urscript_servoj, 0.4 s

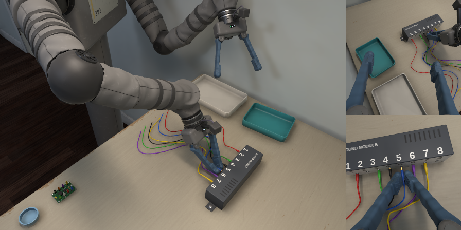R joints 90 44 -126 106 -161 72 90, 589 -296 20, 52 -22 -83, -39 -92 0, 4. L joints 33 -13 -12 106 154 132 -80, 584 -39 210, 38 -56 -73, -86 -52 -5, 124. Camera 625 -815 718, -23 69 -69, 95 32 0
servoj([1.5788, 0.7667, -2.2060, 1.8583, -2.8114, 1.2582, 1.5783]) # right
rq_move(246) # right
servoj([0.5774, -0.2284, -0.2038, 1.8470, 2.6859, 2.3114, -1.3981]) # left
rq_move(0) # left

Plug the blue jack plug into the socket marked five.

servoj([1.5746, 0.7653, -2.1975, 1.8250, -2.7920, 1.2351, 1.5595]) # right
rq_move(255) # right
servoj([0.5780, -0.2292, -0.2033, 1.8448, 2.6860, 2.3101, -1.3981]) # left
